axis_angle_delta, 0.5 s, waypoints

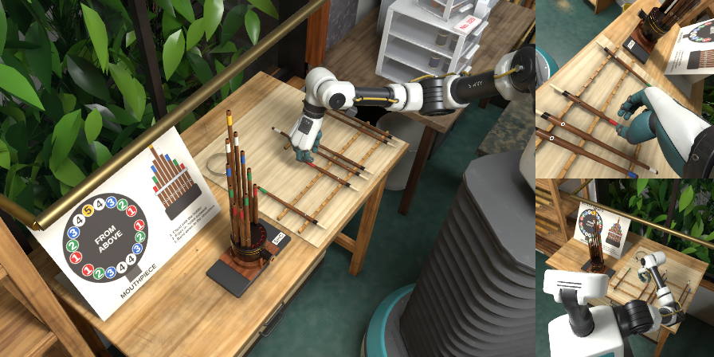R 422 -415 79, -22 -19 -96, 72 63 -29, 14, tips 15 32 124, 24 61 125, 6 62 126, -10 40 66, -22 39 59. Base. Camera 737 535 1136, -13 -64 -76, -98 19 0

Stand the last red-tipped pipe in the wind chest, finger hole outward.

position: -0.3 -0.6 -5.0; rotation: -0.41 -0.34 -0.85 0.3; gripper: 1.4; index: 0.0 0.0 0.0; middle: 0.0 0.0 0.0; little: 0.0 0.0 0.0
base: 0.0 0.0 0.0
